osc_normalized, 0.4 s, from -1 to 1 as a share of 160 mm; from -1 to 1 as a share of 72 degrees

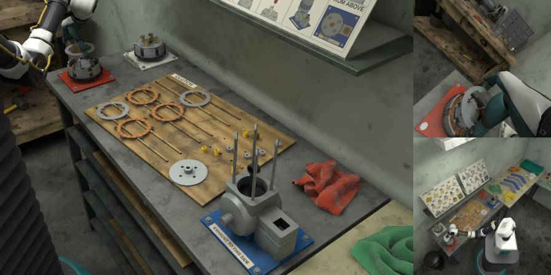R 588 -91 118, 7 2 -100, 59 81 6, 96, tips 15 -20 119, 23 112 122, 4 91 125, -14 124 114, -28 110 99. Base. Camera -632 -802 759, 77 16 -61, 20 -98 0

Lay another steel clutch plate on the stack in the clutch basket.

[-0.004, -0.009, 0.001, 0.000, 0.000, 0.000, -1.00, 0.000, 0.000, 0.000, 0.000, 0.000, 0.000, 0.000, 0.000, 0.000, 0.000, 0.000, 0.000, 0.000, 0.000, 0.000, -0.001, -0.003, -0.002]
